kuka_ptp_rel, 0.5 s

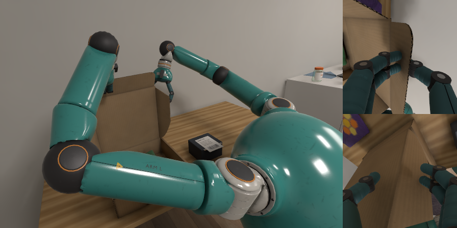R joints 133 54 -57 75 116 -98 -154, 548 -43 1079, -1 44 -90, -82 -51 -24, 65, tips 0 -41 146, 12 41 147, -12 40 147. L joints 139 80 -58 98 -89 78 31, 597 179 1202, 73 -33 -59, 54 -25 81, 0, tips 0 12 145, 12 -5 145, -12 -5 145. Torso joints 324. Base. Camera -27 561 1362, 59 -71 -39, -79 -61 -9

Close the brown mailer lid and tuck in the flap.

R: PTP_REL {A1 0.02, A2 0.04, A3 0.02, A4 0.09, A5 0.02, A6 0.01, A7 0.07}
R: GRIP(65.0)
L: PTP_REL {A1 -5.26, A2 6.34, A3 1.44, A4 9.88, A5 -4.38, A6 -9.95, A7 4.99}
L: GRIP(0.5)
L: SET_thumb({thumb_x 0.0, thumb_y -1.0, thumb_z -0.3})
L: SET_middle({middle_x 0.0, middle_y -1.2, middle_z 0.8})
